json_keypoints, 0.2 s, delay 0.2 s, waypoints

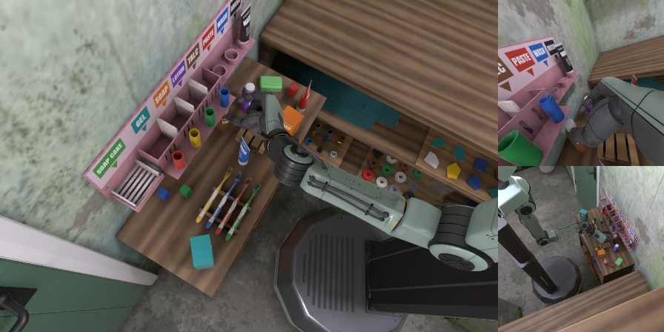R 531 -314 875, 76 -31 -57, -38 -92 0, 23, tips 20 27 149, 20 86 150, 8 52 90, -13 49 79. Camera 504 155 1654, -3 -37 -93, -99 -11 7
{"arm": {"points": [439.7, -276.4, 943.9, 539.1, -293.9, 875.4, 522.6, -333.7, 875.2], "thumb": [19.5, 26.9, 148.8], "index": [19.5, 85.9, 150.5], "middle": [8.1, 52.3, 89.7], "ring": [-13.3, 48.8, 79.1]}}

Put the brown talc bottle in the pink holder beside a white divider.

{"arm": {"points": [467.5, -287.1, 921.7, 566.4, -305.6, 853.2, 550.7, -343.6, 853.0], "thumb": [19.5, 28.9, 148.8], "index": [20.0, 82.7, 150.5], "middle": [7.8, 51.9, 89.5], "ring": [-13.2, 48.8, 79.2]}}
